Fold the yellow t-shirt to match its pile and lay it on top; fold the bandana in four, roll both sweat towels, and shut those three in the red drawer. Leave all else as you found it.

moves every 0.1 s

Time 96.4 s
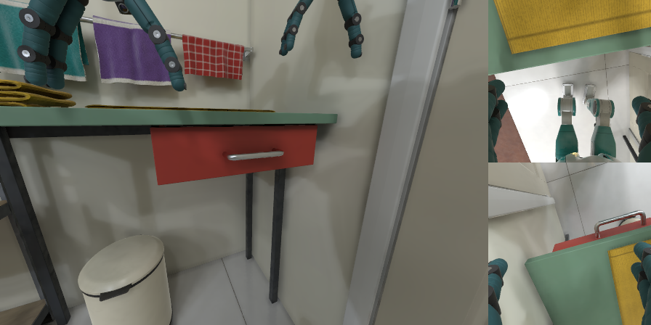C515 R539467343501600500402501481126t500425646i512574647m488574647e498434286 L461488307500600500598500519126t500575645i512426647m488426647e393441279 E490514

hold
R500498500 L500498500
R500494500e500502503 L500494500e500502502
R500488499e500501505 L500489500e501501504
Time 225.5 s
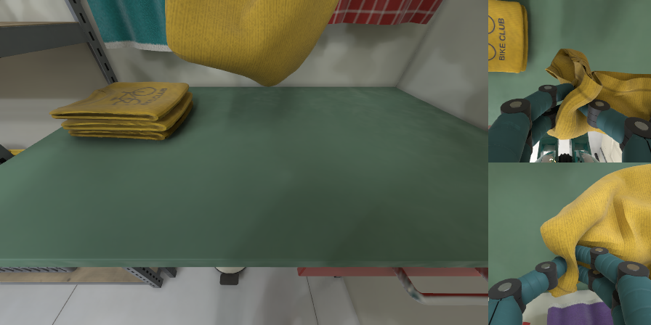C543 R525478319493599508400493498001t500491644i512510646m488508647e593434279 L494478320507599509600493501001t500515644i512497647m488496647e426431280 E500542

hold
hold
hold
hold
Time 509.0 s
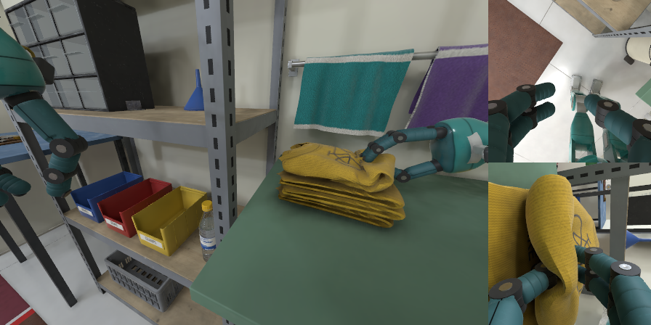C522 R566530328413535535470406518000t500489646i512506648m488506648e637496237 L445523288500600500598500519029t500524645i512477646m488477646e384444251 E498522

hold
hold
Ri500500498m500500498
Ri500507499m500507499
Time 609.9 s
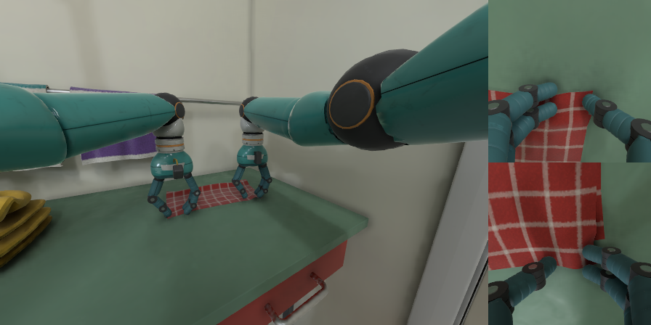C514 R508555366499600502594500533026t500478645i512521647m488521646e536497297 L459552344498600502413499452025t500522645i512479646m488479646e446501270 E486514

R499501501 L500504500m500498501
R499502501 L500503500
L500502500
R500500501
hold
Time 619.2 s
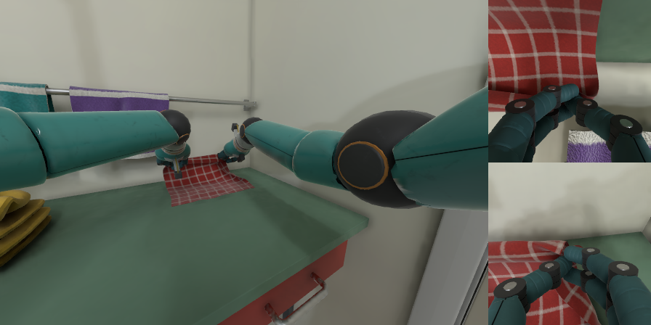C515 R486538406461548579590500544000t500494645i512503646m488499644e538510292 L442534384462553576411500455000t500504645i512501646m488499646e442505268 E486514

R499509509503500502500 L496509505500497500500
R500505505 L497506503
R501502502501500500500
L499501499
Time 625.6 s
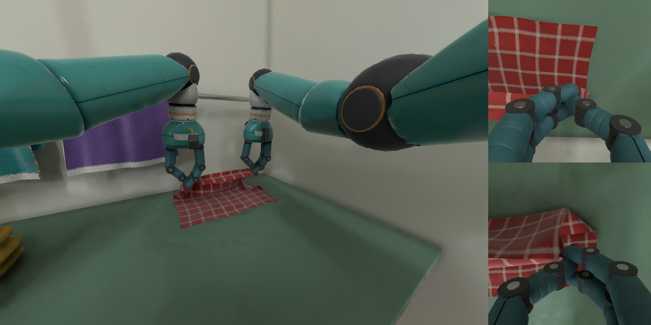C515 R510538373493599513590500544000t500500642i512502647m488496642e541497298 L466535347493599513413500451000t500502644i512501646m488498647e448498271 E486514

R507507489493501497500 L506507489493500497500
R508508489494501497500 L507507489493500497500
R508508490494501497500 L507508489494499496500
R507507490494501497500 L506507490495499497500
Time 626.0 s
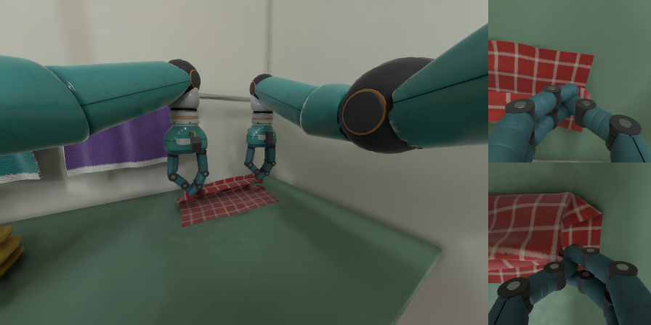C515 R514542368498600504591500542000t500500642i512503647m488496642e541498298 L469539342498600504413500450000t500502644i512501646m488498647e450499271 E486514

R504504494 L503505494496500498500
L501502498
R500500500 L500500500500500500500
hold
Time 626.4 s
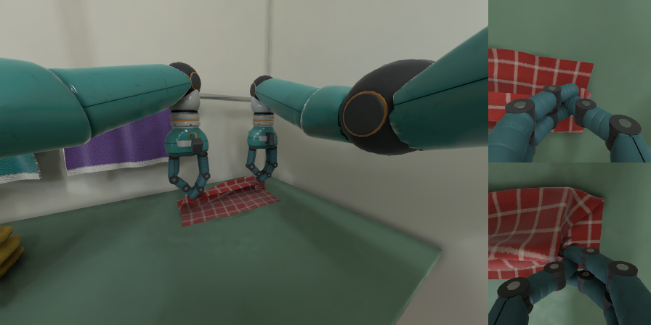C515 R514542367499600502591500542000t500500642i512503647m488496642e541498298 L470540341499600502413500450000t500502644i512501646m488498647e450499271 E486514

hold
hold
R502503497 L501502498
R504505494500501500500 L502505495
R505507493 L503506494500501500500
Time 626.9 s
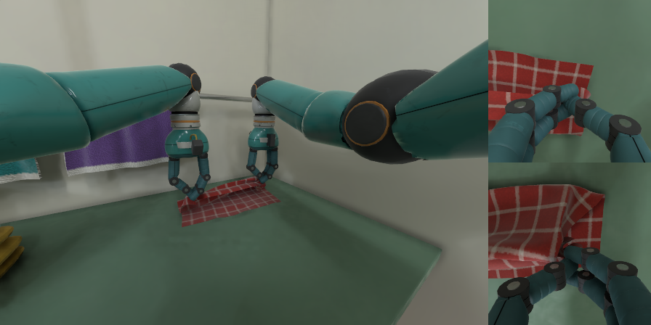C515 R515543366499600502591500542000t500500642i512503647m488496642e542502297 L471541340499600502413500450000t500502644i512501646m488498647e450501270 E486514

R504506493500501500500 L503505495
R504506493499502500500 L503506495
R505507493 L503507494500501500500
R505506494500501500500 L503506495
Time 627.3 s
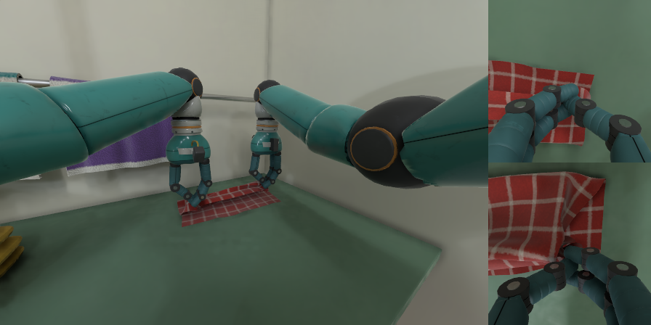C515 R517546363499600502592501540000t500500642i512503647m488496642e543507295 L472543338499600502412500452000t500502644i512501646m488498647e450505268 E486514

R504507493500502499500 L503506495
R504507494 L503507495499501500500
R503508495500502500500 L502508495
R503509495 L502508496500501500500
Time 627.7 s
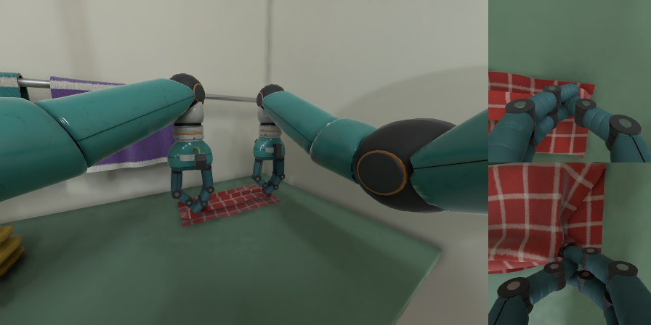C515 R519549360499600502593500538000t500500642i512502647m488496642e544513293 L473546336500600501412500453000t500502644i512501646m488497647e450508267 E486514

R503509495 L502508497
R503509496 L502509497
R502508498 L501509498
R501505499 L500506499
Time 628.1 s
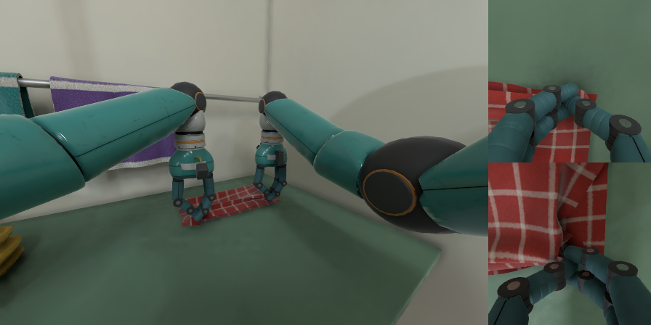C515 R520553358499600502593500537000t500500642i512502647m488496642e545516291 L474550335500600502412500453000t500502644i512501646m488498647e450511266 E486514

hold
hold
hold
R501501501t500511493i500486492m500495497 L499500499t500484490i500513492m500515491
R502501501t500498499i500499497m500507502 L498501499t500499497i500499498m500501496
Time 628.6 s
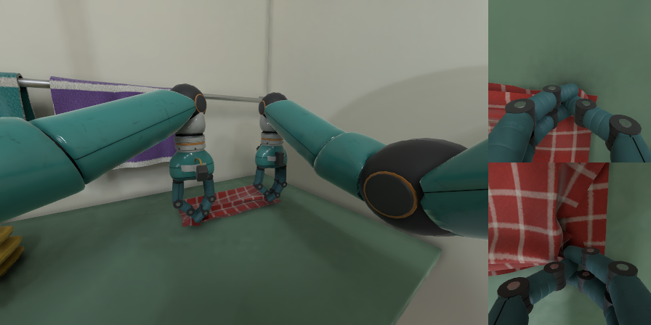C515 R520554358499600502593500537000t500500642i512503647m488496642e545517291 L474551335500600502412500453000t500502644i512501646m488497647e450512266 E486514

R503500501t500484502i500514499m500521504 L497501499t500514500i500481501m500486498
R503500501t500478504i500520500 L497501499t500520502i500478501m500484499
R502501501t500475505i500521501 L499500498t500521502m500481500
R502501500t500486502i500511500m500515502 L499500498t500512501m500489501
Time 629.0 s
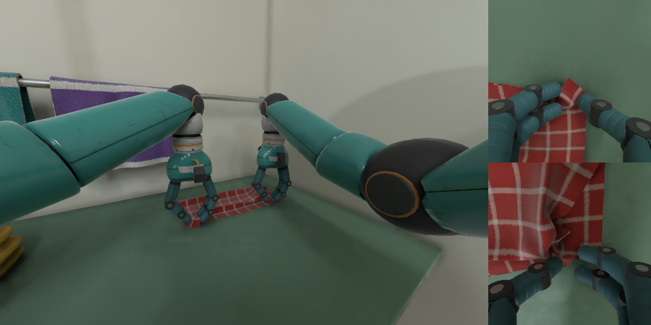C515 R521554359499600502593500537019t500480645i512520646m488514646e546517291 L473551334499600502412500453021t500520645i512481647m488482646e449512265 E486514

R502501500t500495500i500503500 L498501499t500504501m500495501
R502501501t500500499 L498501499
R502500501t500501500 L498501499t500499500
R502500501 L498501499
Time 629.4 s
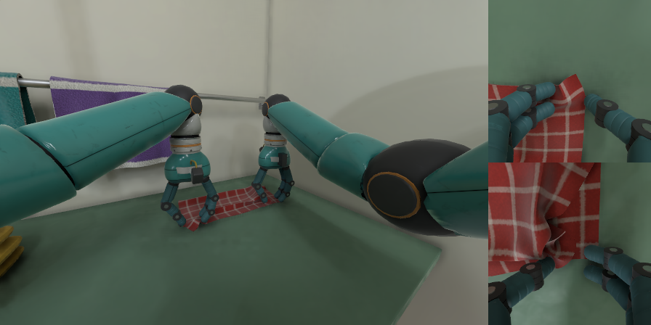C515 R522554359499600502593500537030t500476645i512523646m488523646e547517291 L472551334499600502412500453030t500524646i512477647m488477647e448513265 E486514

R502500500 L498500499
R502501500 L498500499
L499501499
hold
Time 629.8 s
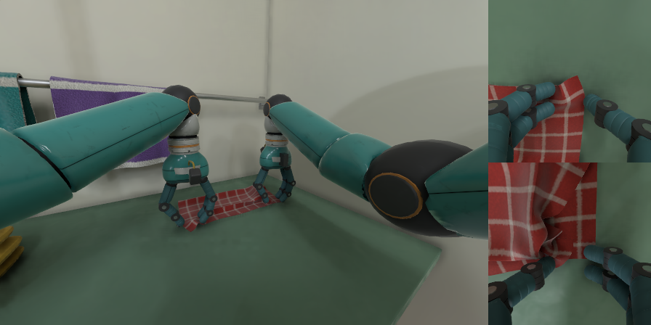C515 R523554359499600502593500537029t500476645i512523646m488523646e547517291 L472552333499600502412500453029t500523645i512477647m488477647e447514264 E486514

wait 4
R500499500 L500499500
hold
hold
hold
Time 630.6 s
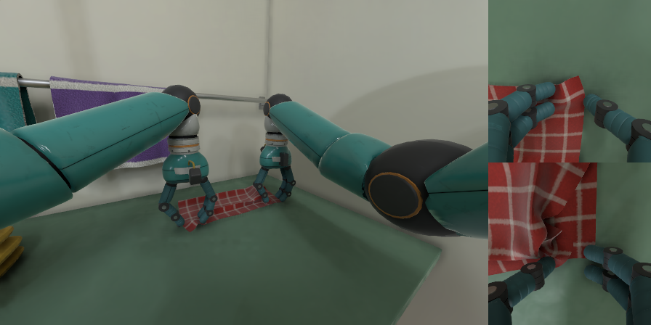C515 R523554359499600502593500537029t500476645i512523646m488523646e547517291 L472551333499600502412500453029t500523645i512477647m488477647e447514264 E486514

R500493500 L500493500
R500486500 L500487499
R500483499 L499484498
R501484499e509493506 L499484498
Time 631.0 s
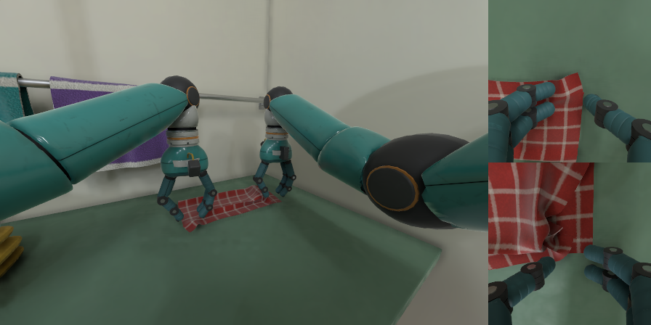C515 R523549359499600502593500537029t500476645i512523646m488523646e547515292 L472547333499600502412500453029t500523645i512477647m488477647e447513265 E486514

R500484500500499500500e525489512 L499484499
R501486499e525488511 L500485499e496493503
R501493498e513493505 L500492499e495494502
hold
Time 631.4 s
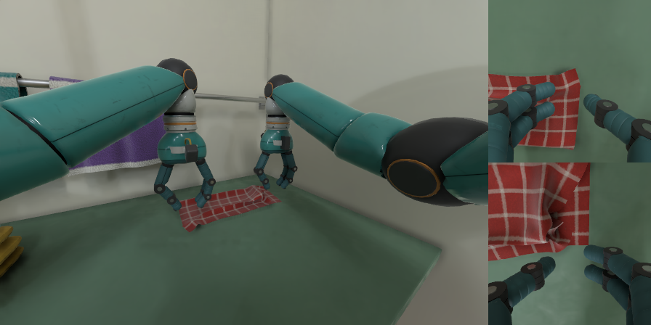C515 R523544359499600502593500538029t500476645i512523646m488523646e555512296 L471541332499600502412500453029t500523645i512477647m488477647e445510266 E486514

hold
L500500500
hold
hold
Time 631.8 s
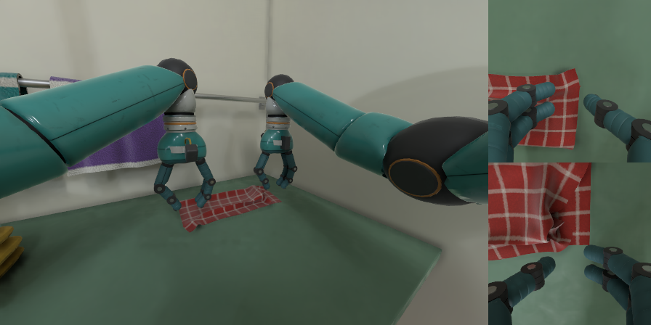C515 R523544359499600502593500538029t500476645i512523646m488523646e555512296 L471541332499600502412500453029t500523645i512477647m488477647e445510266 E486514

hold
R500500500 L500499500
hold
hold
hold
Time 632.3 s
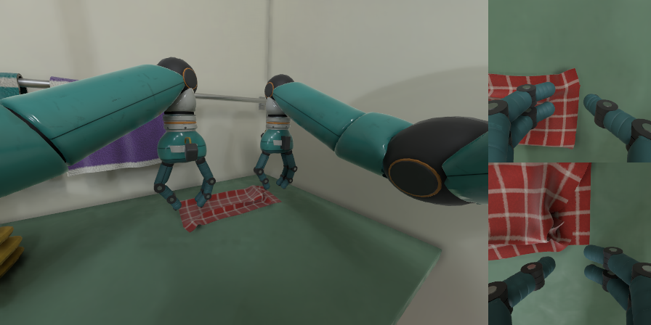C515 R523544359499600502593500538029t500476645i512523646m488523646e555512296 L471541332499600502412500453029t500523645i512477647m488477647e445510266 E486514

R503503504503500497500
R505506509507500494500
R506509509509500492500
R505510508509500492500
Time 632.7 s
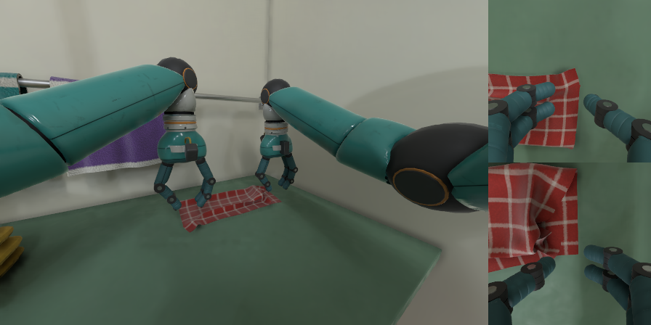C515 R525547362508599512592488537029t500476645i512523646m488523646e556513295 L471541332499600502412500453029t500523645i512477647m488477647e445510266 E486514

R503512506508500493500
R501513504506500495500
R500514502
R501514501
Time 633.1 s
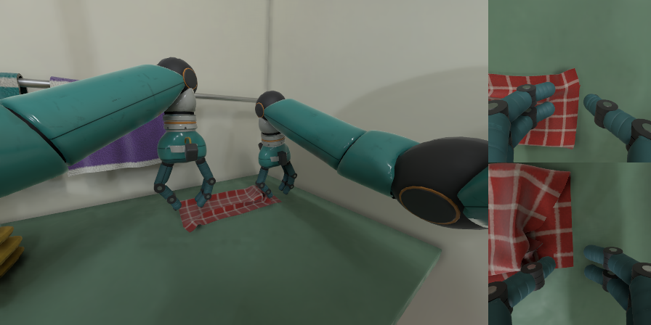C515 R526552364514597519591480536029t500476645i512523646m488523646e556517293 L471541332499600502412500453029t500523645i512477647m488477647e445510266 E486514

R500509501
hold
L500500500
R500500500
R501500500
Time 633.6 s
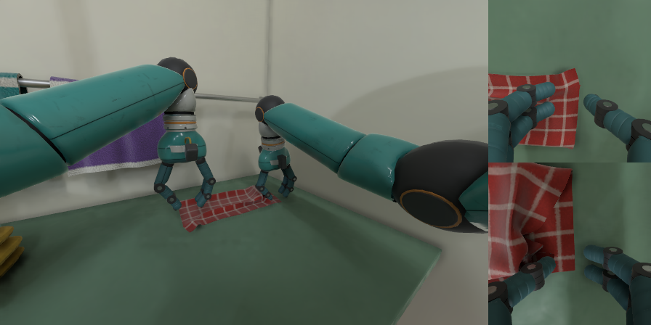C515 R526554364514597519591480536029t500476645i512523646m488523646e556517293 L471541332499600502412500453029t500523645i512477647m488477647e445510266 E486514

R502500500
R504500500
R505500500
R504500500
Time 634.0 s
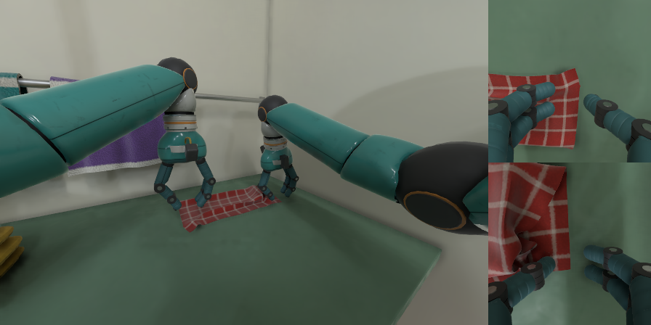C515 R528554364514597519591480536029t500476645i512523646m488523646e557518293 L471541332499600502412500453029t500523645i512477647m488477647e445510266 E486514

R504500500
R504501500
R505501500
R504500500
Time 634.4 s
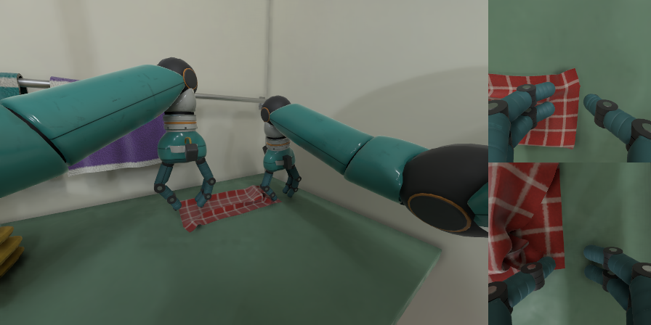C515 R530554364514597519591480536029t500476645i512523646m488523646e558518292 L471541332499600502412500453029t500523645i512477647m488477647e445510266 E486514

hold
R501500500
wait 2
R499497500
R497495500
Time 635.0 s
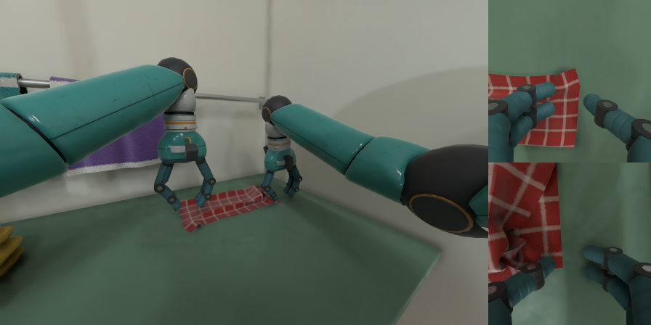C515 R530554364514597519591480536029t500476645i512523646m488523646e559518292 L471541332499600502412500453029t500523645i512477647m488477647e445510266 E486514

R495496500
R494499499
R494500499
R494500500
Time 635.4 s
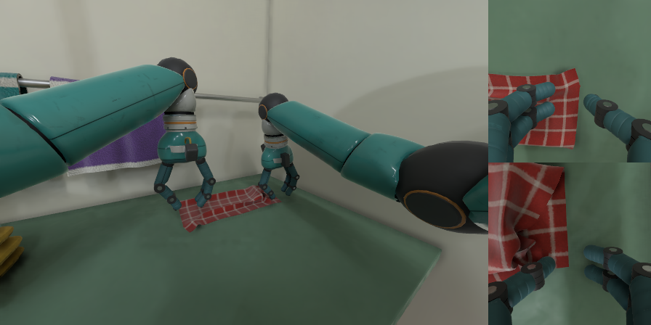C515 R528553364514597519591480536029t500476645i512523646m488523646e557518293 L471541332499600502412500453029t500523645i512477647m488477647e445510266 E486514

R495502500
R497504500
R499506500
R500506500
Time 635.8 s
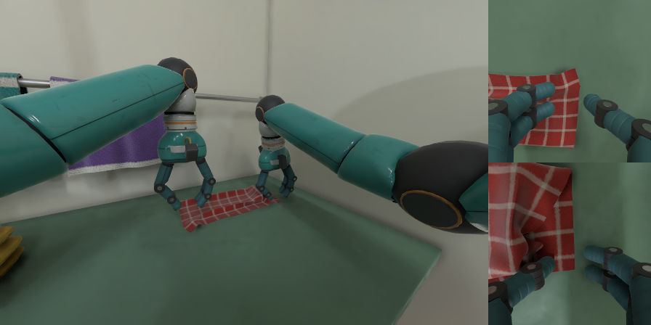C515 R526554364514597519591480536029t500476645i512523646m488523646e556518293 L471541332499600502412500453029t500523645i512477647m488477647e445510266 E486514

hold
R500503500
hold
Rt500498501
hold
R504502500
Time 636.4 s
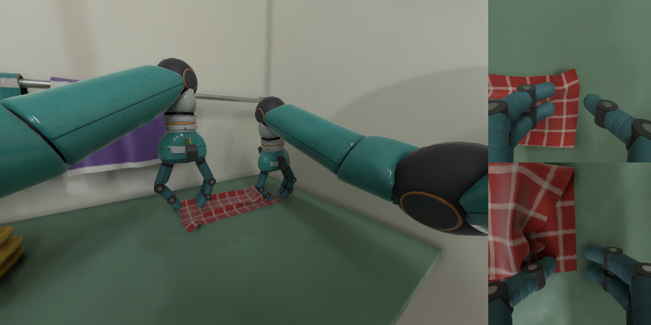C514 R526554364514597519591480536028t500478645i512523646m488523646e556518293 L471541332499600501412500453029t500523645i512477647m488477647e445510266 E486514

R506502500t500497501
R507503499t500497501
R507503499
R508503499
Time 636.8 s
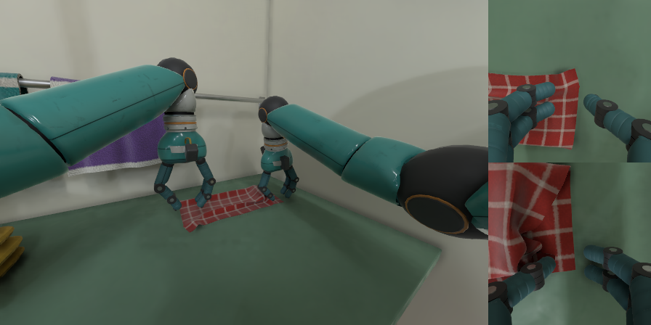C514 R528554364514597519591480536029t500476645i512523646m488523646e558519292 L471541332499600502412500453029t500523645i512477647m488477647e446510266 E486514

R507503499
R505503500
hold
hold
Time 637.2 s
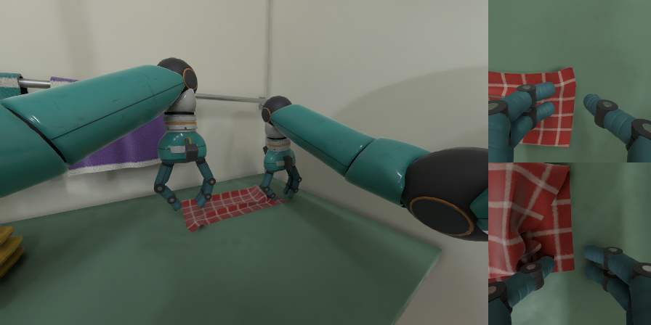C514 R529554364513597519591480536030t500476645i512523646m488523646e559519292 L471541332499600502412500453029t500523645i512477647m488477647e446510266 E486514

Rt500499501
hold
R502499500
R502495500500500499500
R501490500
R500488500t500501499
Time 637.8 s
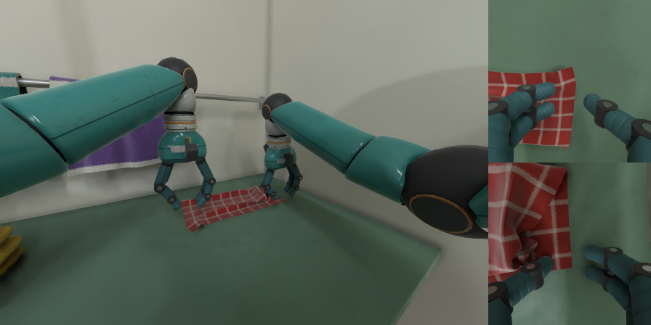C515 R530552364514597519591480536031t500475646i512523646m488523646e559518292 L471541332499600502412500453029t500523645i512477647m488477647e445510266 E486514

R500489499
R500491499
R500494500
hold
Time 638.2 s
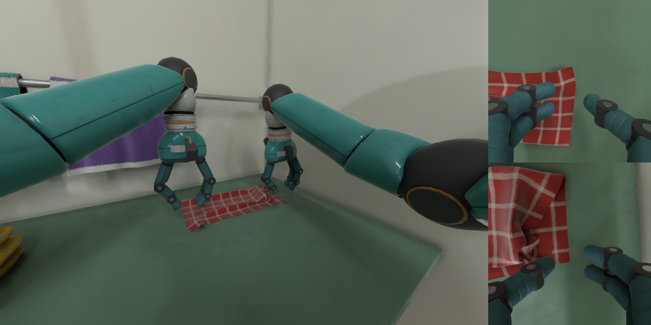C515 R530548363514597519591480536030t500476645i512523646m488523646e559517293 L471541332499600502412500453029t500523645i512477647m488477647e445510266 E486514

hold
hold
R494499501501505501500t500491500i500509500m500509500
R488498503502510503500t500489500i500511500m500511500
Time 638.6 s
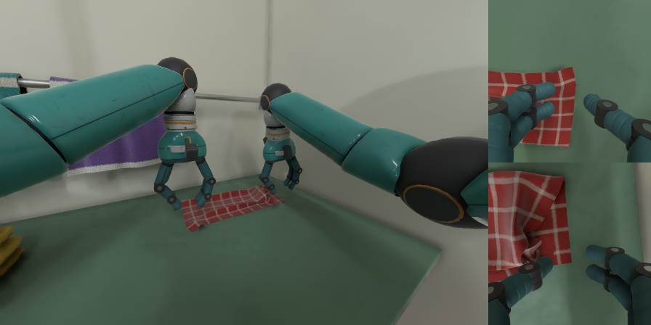C515 R528548364514597519593480531039t500471645i512527646m488527646e558517293 L471541332499600502412500453029t500523645i512477647m488477647e445510266 E486514

R485498503502512504500
R485498502502512503500i500505500
R486499503503513503500
R486499503503513504500
